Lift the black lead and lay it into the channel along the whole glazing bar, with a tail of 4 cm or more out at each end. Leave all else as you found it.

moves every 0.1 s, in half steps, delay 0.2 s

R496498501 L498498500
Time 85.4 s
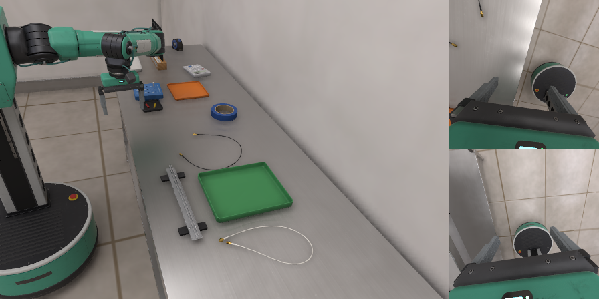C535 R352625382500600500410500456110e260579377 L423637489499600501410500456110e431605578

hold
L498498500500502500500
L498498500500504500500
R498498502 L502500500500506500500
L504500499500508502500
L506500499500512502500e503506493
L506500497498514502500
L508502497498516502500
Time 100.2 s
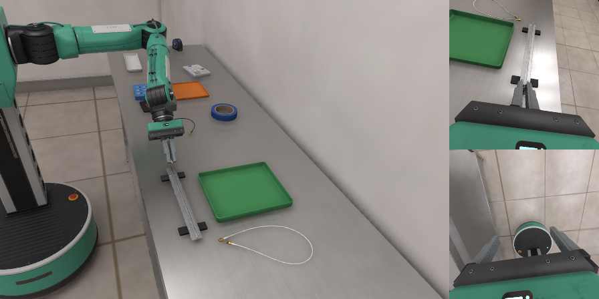C535 R352625382500600500410500456110e260579377 L468658450526569432407500464007e433597575

hold
hold
hold
hold
hold
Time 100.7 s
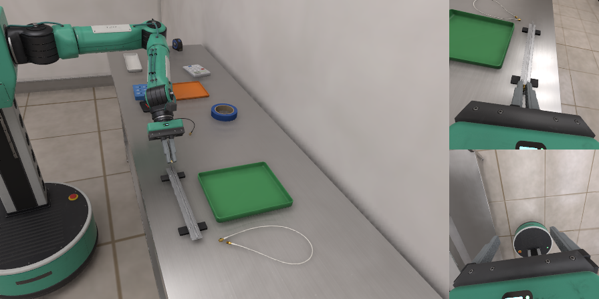C535 R352625382500600500410500456110e260579377 L468658450526569432407500464007e433597575

hold
hold
hold
L493504497
L493510493
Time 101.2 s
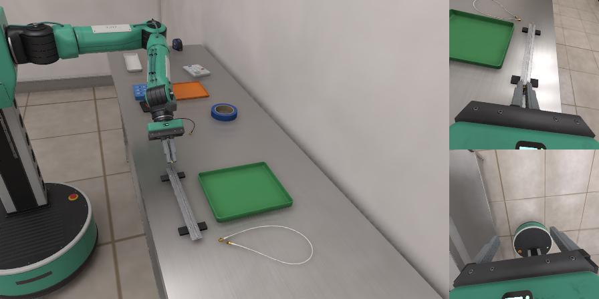C535 R352625382500600500410500456110e260579377 L468658450526569432407500464007e433597575

L496508486
L503502481
L508498472504500501500
L509498466509500505500
L512496460515498506500
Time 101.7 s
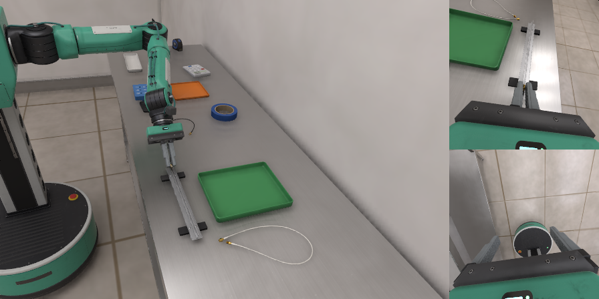C535 R352625382500600500410500456110e260579377 L468660445526570433407500464007e436598571

L516496457519498505500
L517496451517500505500
L518496447513500504500
L520494442508498501500
L521494438504496497500e517500425
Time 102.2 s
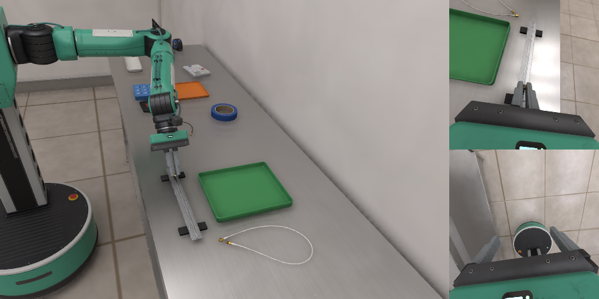C535 R352625382500600500410500456110e260579377 L473660433522579443407500464007e442599555

L523494436501496496500e515496425
L523494436501496496500
L523494436501498496500
L523494436501498496500
L523496436501496496500
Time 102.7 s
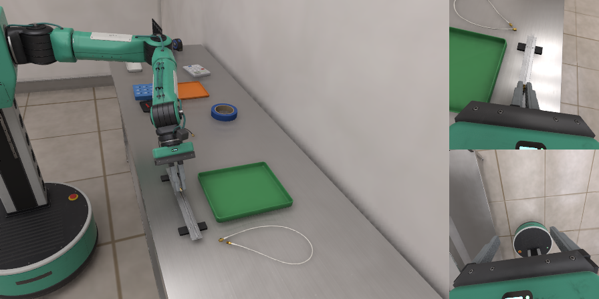C535 R352625382500600500410500456110e260579377 L480660415526581447408504461007e445599536

L523494436501496494500
L523494436
L525494436499498496500
L525494436499496496500e490500419
L523494436499496494500
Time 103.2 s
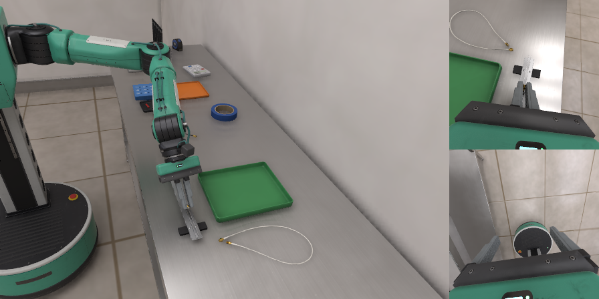C535 R352625382500600500410500456110e260579377 L487659399529580448409507459007e445600517

L522492434499496492500
L523496436499494492500
L523496438497494490500
L521496440495496491500
L518496449495496493500
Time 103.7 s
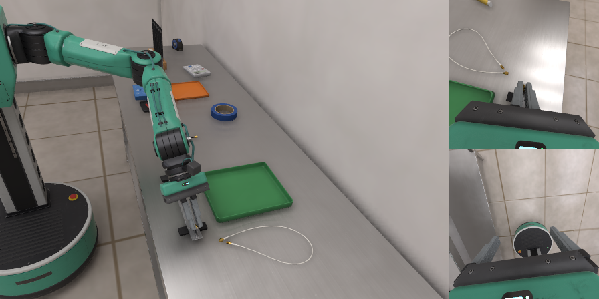C535 R352625382500600500410500456110e260579377 L493659382536578448411511456007e441602497

L515498455495496495500
L512502462495498495500
L511504466
L511502468497498496500
L511502468495498497500
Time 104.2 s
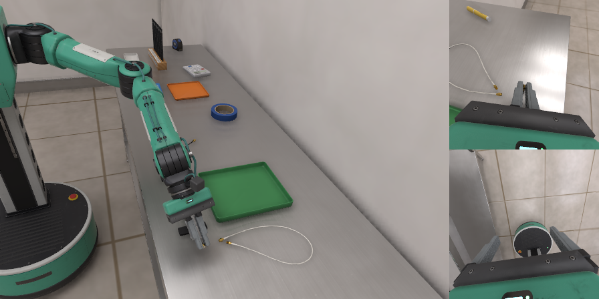C535 R352625382500600500410500456110e260579377 L498660370540574446412513453007e435605483

L510502470
L506502475497498496500
L502500486
L497496496
hold
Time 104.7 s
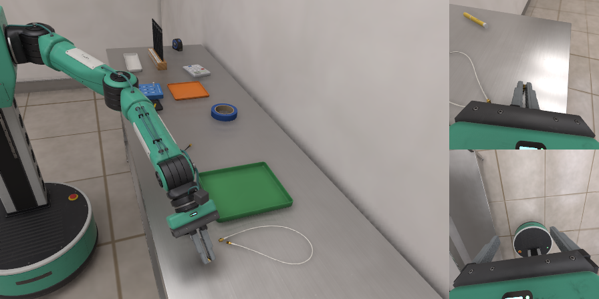C535 R352625382500600501410500456110e260579377 L501661362542572445413514452007e427608470

hold
hold
L494496503
hold
hold
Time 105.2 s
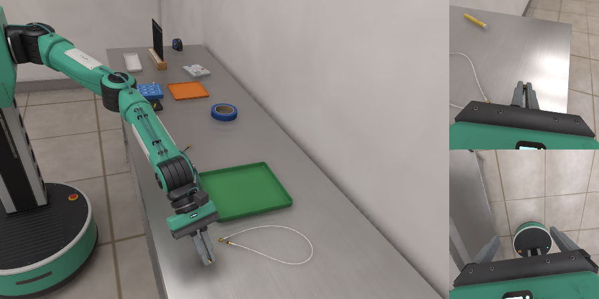C535 R352625382500600500410500456110e260579377 L502661362542572445414514452007e427608470

hold
hold
L495496505500500500513
hold
hold
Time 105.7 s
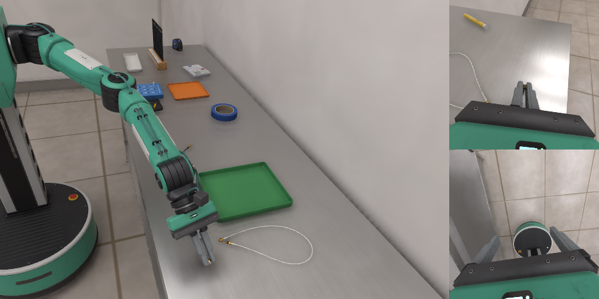C535 R352625382500600500410500456110e260579377 L502661362542572445413514452010e427608470

hold
L494494503
L495478505
L493454509
L489426520502502502500e522458525
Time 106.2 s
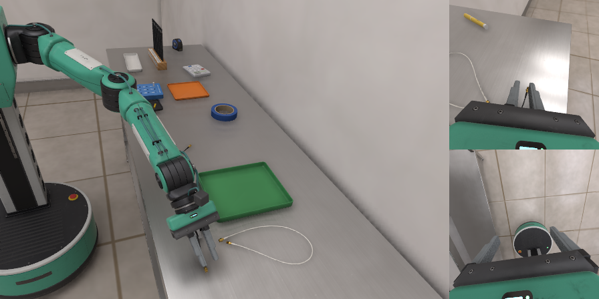C535 R352625382500600501410500456110e260579377 L501659362542572445414514452020e427608471

L484408529505504507500e523446529
L476404552515508518500
L463412576527514530500
L463432578529514534500
L469454561523512529500
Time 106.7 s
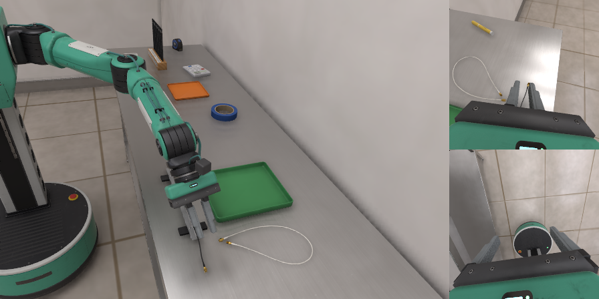C535 R352625382500600501410500456110e260579377 L497640372531582451410509458020e435594482

L479478536515508518500
L490490514
hold
hold
hold
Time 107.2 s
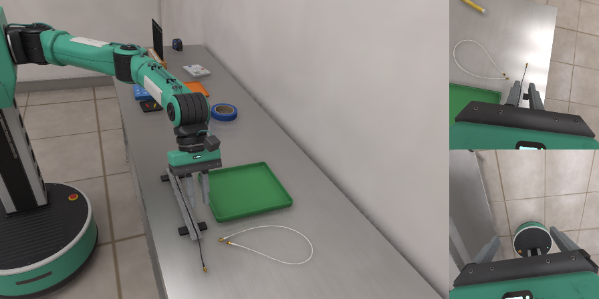C535 R352625382500600501410500456110e260579377 L494634381516590460407500463020e435591482

hold
L494496503
hold
hold
hold
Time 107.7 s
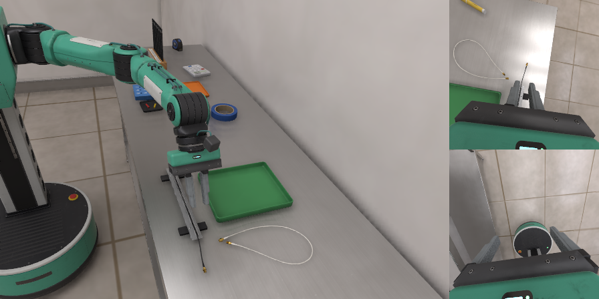C535 R352625382500600500410500456110e260579377 L494634381516590460407500463020e435591482

hold
hold
hold
hold
hold
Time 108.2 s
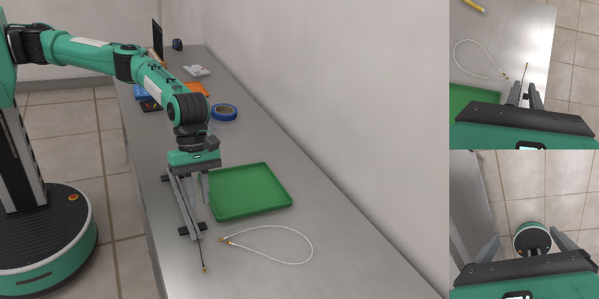C535 R352625382500600500410500456110e260579377 L494634381516590460407500463020e435591482

hold
hold
hold
hold
hold
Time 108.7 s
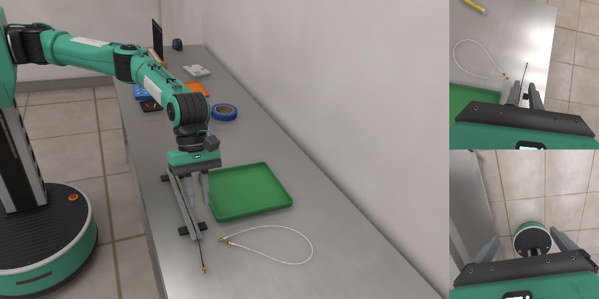C535 R352625382500600500410500456110e260579377 L494634381516590460407500463020e435591482

hold
hold
hold
hold
hold
